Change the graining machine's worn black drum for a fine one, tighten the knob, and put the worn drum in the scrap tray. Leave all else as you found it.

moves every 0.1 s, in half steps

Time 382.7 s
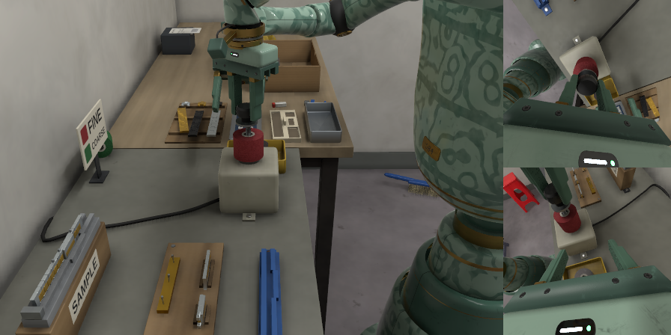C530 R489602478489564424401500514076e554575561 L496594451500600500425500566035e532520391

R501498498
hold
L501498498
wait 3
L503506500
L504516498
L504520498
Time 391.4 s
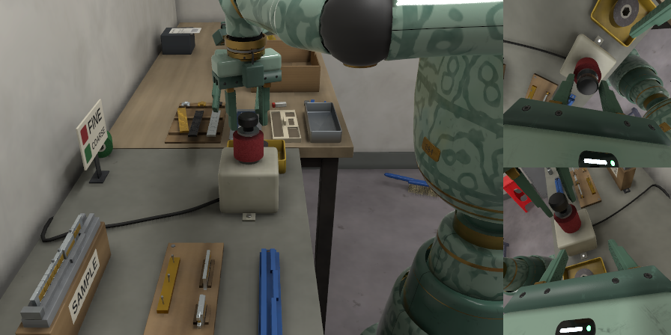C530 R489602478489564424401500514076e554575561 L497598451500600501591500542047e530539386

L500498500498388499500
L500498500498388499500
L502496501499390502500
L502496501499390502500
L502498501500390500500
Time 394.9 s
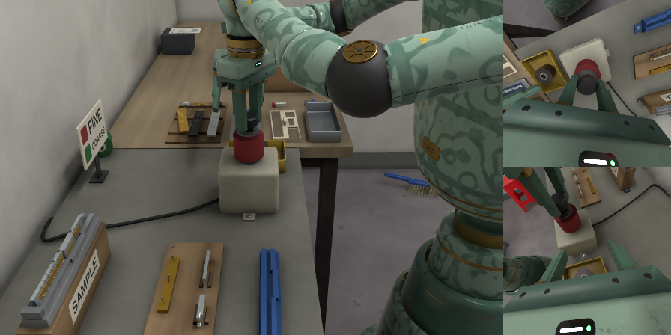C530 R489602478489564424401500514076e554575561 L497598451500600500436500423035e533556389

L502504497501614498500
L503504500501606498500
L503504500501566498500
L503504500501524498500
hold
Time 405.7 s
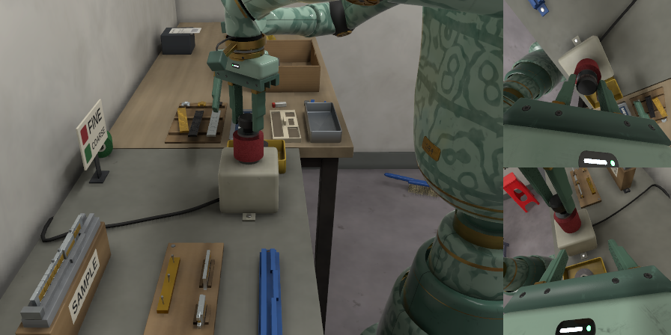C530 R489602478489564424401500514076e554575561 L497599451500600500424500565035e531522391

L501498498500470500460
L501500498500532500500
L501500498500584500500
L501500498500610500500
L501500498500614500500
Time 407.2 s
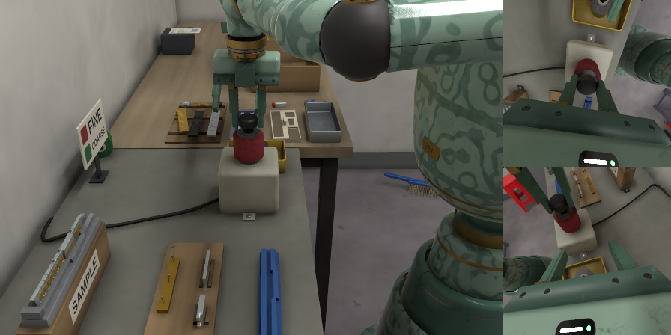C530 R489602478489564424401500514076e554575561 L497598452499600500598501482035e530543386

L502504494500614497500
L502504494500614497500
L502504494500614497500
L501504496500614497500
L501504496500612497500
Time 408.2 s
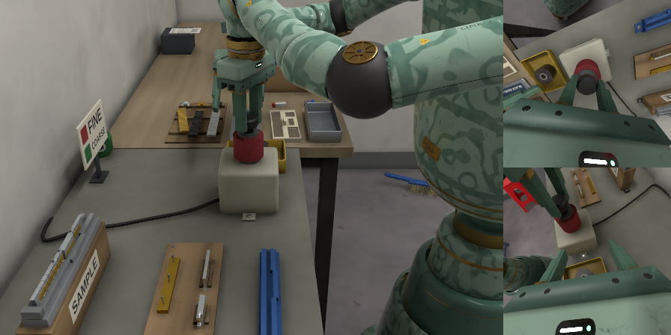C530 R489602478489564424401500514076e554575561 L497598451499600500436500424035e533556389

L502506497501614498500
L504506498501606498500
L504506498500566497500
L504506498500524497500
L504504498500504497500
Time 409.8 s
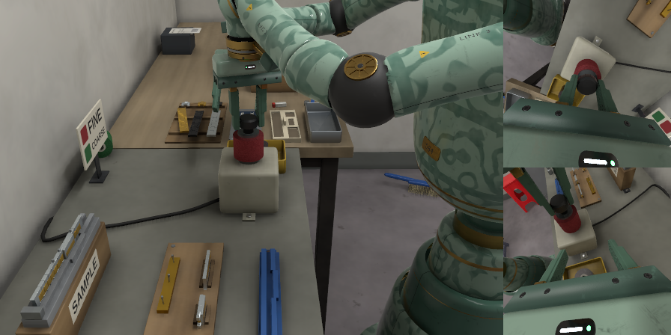C530 R489602478489564424401500514076e554575561 L496598451499600500404499473039e534560391

L503504500500412497500
L503502500500392500500
L501500498499390502500
L501498498499390502500
L500498500497388500500
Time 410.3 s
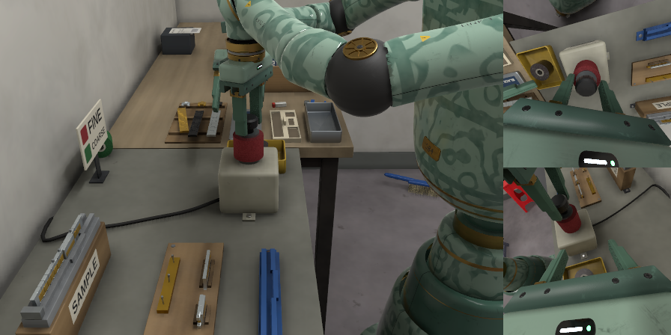C530 R489602478489564424401500514076e554575561 L497599451500600500464500407047e532555388

L500498500498388499500
L500496500499388502500
L501498498499388502500
L502498501499390502500
L502498501500390500500e497482498
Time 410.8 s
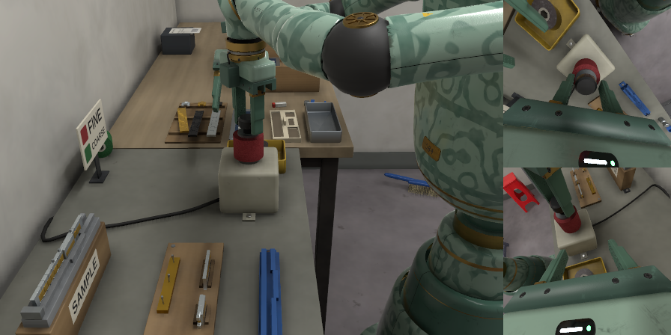C530 R489602478489564424401500514076e554575561 L497599451500600500553500415047e531547387

L500498500500388500500
L501500498500388500500
L500498500499390502500
L500498500498390499500
L500496500498388499500
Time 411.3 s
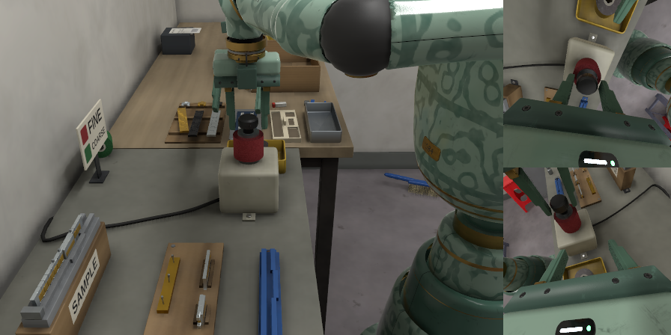C530 R489602478489564424401500514076e554575561 L497599451500600500599500512047e530541386

L500498500500388500500
L501498498499390502500
L501498498499390502500
L502498501500388500500
L502498501500388500500
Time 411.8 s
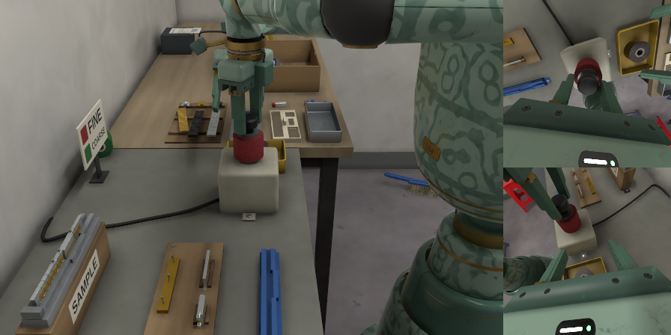C530 R489602478489564424401500514076e554575561 L497599451500600500541500591047e530533387

L500498500500388500500
L500498500500390500500
L500498500500390500500
L502498501500390500500
L502498501500394500460
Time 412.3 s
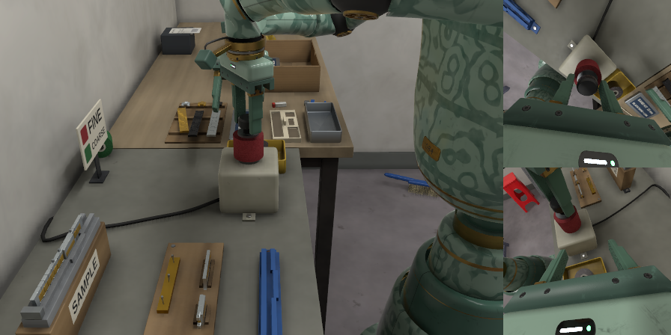C530 R489602478489564424401500514076e554575561 L497599451500600500443500582047e531525389

L500498500500426500460
L501498498500470500465
L501498498500532500500
L501498498500586500500e496520492
L501498498500610500500
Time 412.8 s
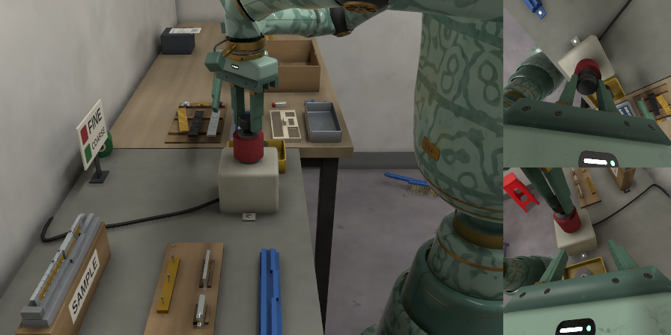C530 R489602478489564424401500514076e554575561 L497599451500600500440500580035e531525390

L501498498500612500500
L501500498500612500500
L502500497500612500500
L502500497501612498500
L502500497501614498500
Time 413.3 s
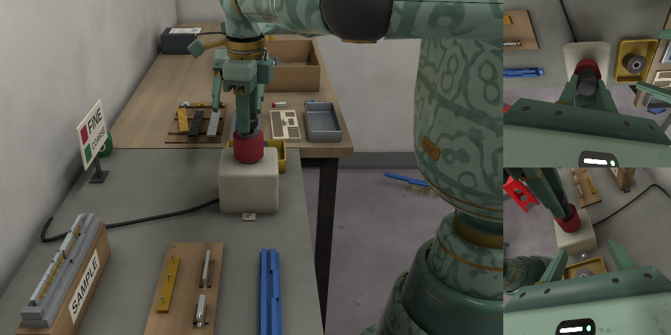C530 R489602478489564424401500514076e554575561 L497599451500600500539500592035e530534387

L502500497501614498500
L502500497501612498500
L504500495502612497500
L504502495502612497500
L504502495502614497500
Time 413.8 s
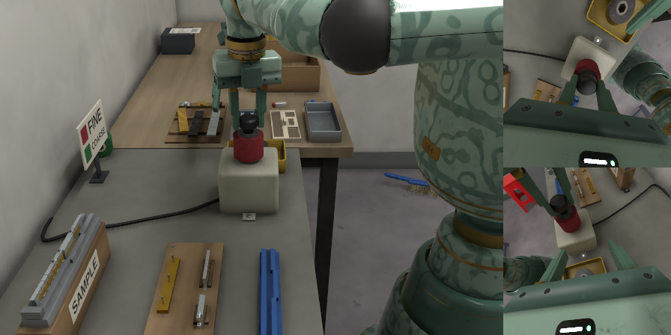C530 R489602478489564424401500514076e554575561 L497599452499600500599501513035e530542386

L504502495500614497500
L504502495500612497500
L502502494500612497500
L502502494500612497500
L502502494500612497500
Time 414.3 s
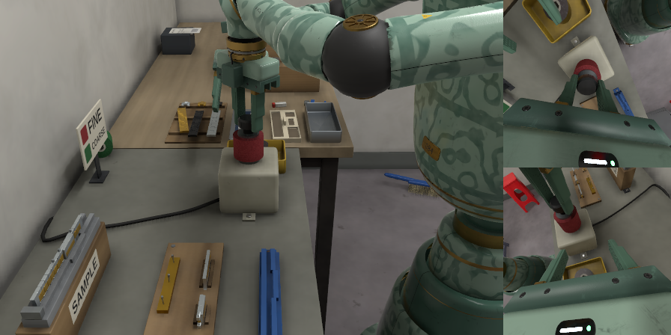C530 R489602478489564424401500514076e554575561 L497599452499600501561501421035e531549387

L501502496500614497500
L502502497500612497500
L502502497500600497500
L502502497500590497500
L502502497500586500500
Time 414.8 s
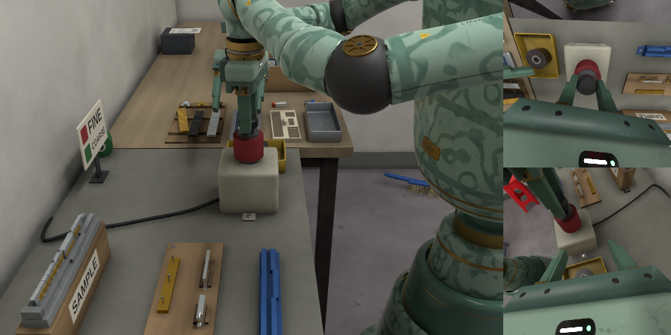C530 R489602478489564424401500514076e554575561 L497599451500600500471500404035e532555389

L502502497501588498500
L502502497501590498500
L501502498500590500500
L501502498500590500500
L503502500501584498500
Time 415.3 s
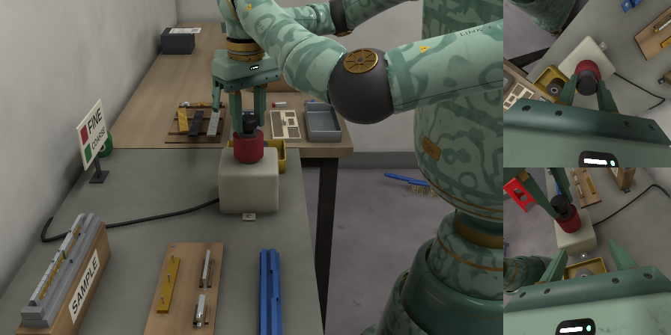C530 R489602478489564424401500514076e554575561 L497599451500600500417500445036e534559390

L503502500501556498500
hold
L503502500500510500500
hold
L503502502500504500525
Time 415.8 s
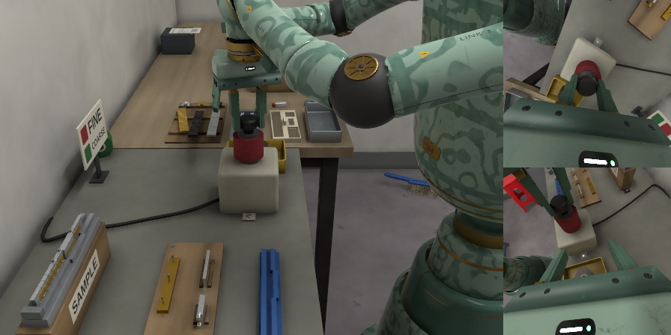C530 R489602478489564424401500514076e554575561 L497599451500600500404500473035e534560391

hold
hold
hold
L503494500
L501474498
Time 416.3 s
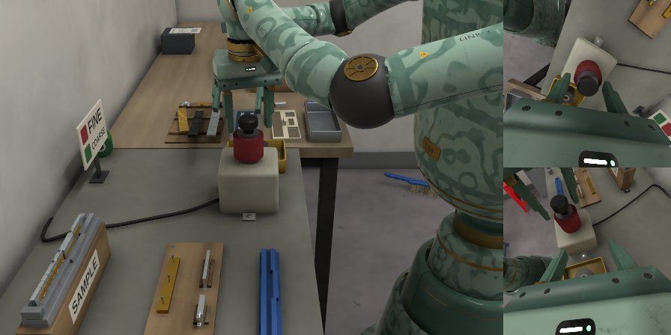C530 R489602478489564424401500514076e554575561 L497599451500600500403500474060e534560391

L500450497502500501500
L505434487507500508500
L515428474510500516500
L524436460513500523500
L525450456514500524500
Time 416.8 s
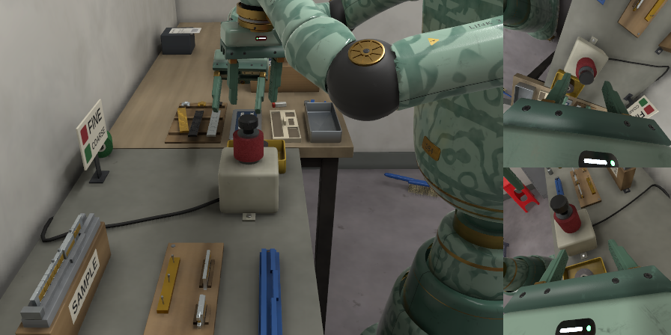C530 R489602478489564424401500514076e554575561 L499584447492599505404493474060e532554379

L521466463512500520500
L514478475509500515500
L507488488
hold
hold
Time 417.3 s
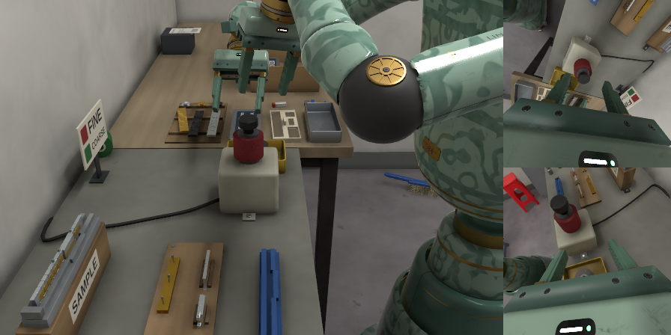C530 R489602478489564424401500514076e554575561 L503578440478597514405482473060e533555369

hold
hold
hold
hold
hold
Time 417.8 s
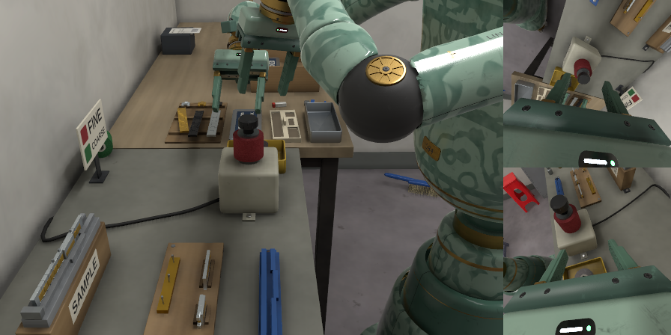C530 R489602478489564424401500514076e554575561 L503578440478597513405482473060e533555369

hold
hold
hold
hold
hold
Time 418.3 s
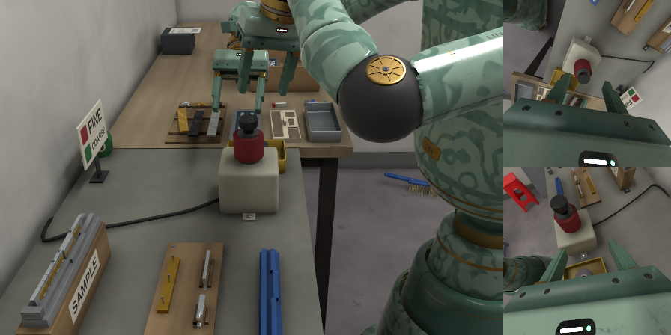C530 R489602478489564424401500514076e554575561 L503578440478597513405482473060e533555369

done
